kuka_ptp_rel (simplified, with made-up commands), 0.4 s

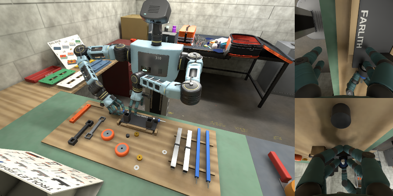R joints 81 82 -111 131 112 -38 -155, 322 -141 41, 0 71 -71, -100 0 0, 0, tips 19 -8 131, 19 5 131, -19 14 131, -19 -17 131. L joints 81 9 -96 120 -105 85 112, 267 -58 58, 5 -7 -100, 100 0 5, 96, tips 18 56 131, 19 -56 131, -19 -56 131, -19 56 131. Torso joints 672. Base. Camera 927 222 652, -78 -24 -58, -31 95 3

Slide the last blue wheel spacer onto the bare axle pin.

R: GRIP(30.8)
R: SET_thumb({thumb_x 0.0, thumb_y -17.7, thumb_z 1.7})
R: SET_index({index_x 0.0, index_y 22.4, index_z 2.0})
R: SET_middle({middle_x 0.0, middle_y 16.0, middle_z 2.0})
R: SET_ring({ring_x 0.0, ring_y -13.6, ring_z 1.3})
L: GRIP(95.8)
L: SET_ring({ring_x 0.0, ring_y 0.4, ring_z 1.0})
